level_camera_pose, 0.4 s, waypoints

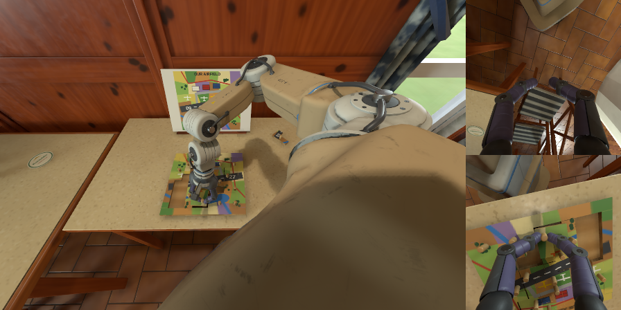R -107 556 226, -14 97 -19, -97 -9 24, 6, tips 0 -11 146, 0 12 147. L -437 464 -201, 0 100 0, 37 0 -93, 18, tips 0 17 146, 0 -17 146. Base. Head -51 52. Camera 612, 0 79 62, 100 0 0
R473639307486597481403491524006t500500500i500500500 L391616200500600500537500407018t500500500i500500500 B500500500 E500500

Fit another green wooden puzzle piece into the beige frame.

R473640307486597481403491524000t500511495i500483493 L391616200501600500537500407018i500499500 B500500501 E501500
